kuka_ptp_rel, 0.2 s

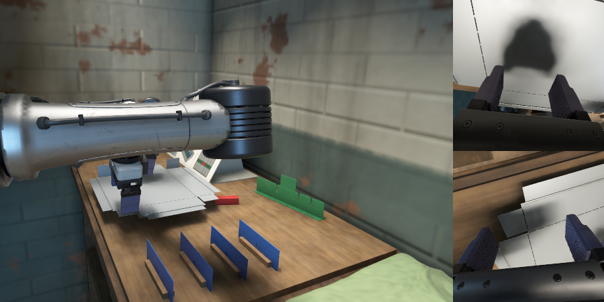R joints 92 34 -102 118 -100 64 -67, 454 -62 893, 13 26 -96, 43 85 29, 94. L joints 76 9 -72 57 73 -105 18, 631 73 886, -15 8 -98, -45 -89 0, 64. Torso joints 255. Camera -37 -682 1203, 80 54 -26, 57 -82 3

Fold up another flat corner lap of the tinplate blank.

R: PTP_REL {A1 -0.98, A2 -0.50, A3 -0.40, A4 -0.50, A5 -1.16, A6 -0.50, A7 0.28}
L: PTP_REL {A1 -0.84, A2 -0.06, A3 -0.21, A4 -0.16, A5 -0.52, A6 0.78, A7 -0.14}
